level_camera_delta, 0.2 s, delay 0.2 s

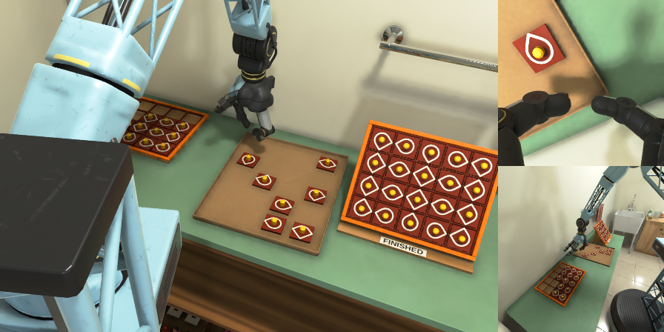R 33 714 1002, 1 99 12, -59 -9 80, 22, tips 0 -24 158, 30 117 164, 0 22 161, -30 125 157. Camera 772, 2 64 77, 100 -4 0

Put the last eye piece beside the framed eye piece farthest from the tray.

R615500457502497497501t500500500i500507494m500500500r500500501
